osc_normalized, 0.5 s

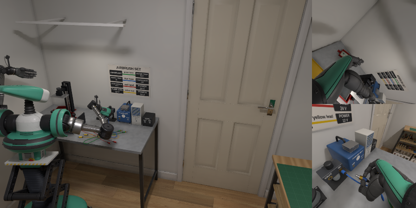R 521 -426 124, 52 4 -85, 3 -100 -2, 2, tips 18 34 107, 19 56 109, 7 45 63, -10 43 56, -22 42 51. L 524 151 530, 26 -95 -15, -85 -30 43, 96, tips 15 12 123, 21 -106 124, 4 -106 125, -13 -107 122, -28 -104 102. Base. Camera -1325 -843 1097, 91 -1 -42, -1 -100 0

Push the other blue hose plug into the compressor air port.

[0.132, -0.358, -0.449, -0.012, -0.003, -0.493, 1.00, -0.003, 0.005, -0.006, 0.000, -0.006, -0.001, 0.000, 0.000, 0.000, 0.000, 0.000, 0.000, 0.000, 0.000, 0.000, 0.000, 0.000, 0.000, 0.000, 0.000, 0.000, -1.00, 0.000, 0.000, 0.000, 0.000, 0.000, 0.000, 0.000, 0.000, 0.000, 0.000, 0.000, 0.000, 0.000, 0.000, 0.000, 0.000, 0.000, 0.000]
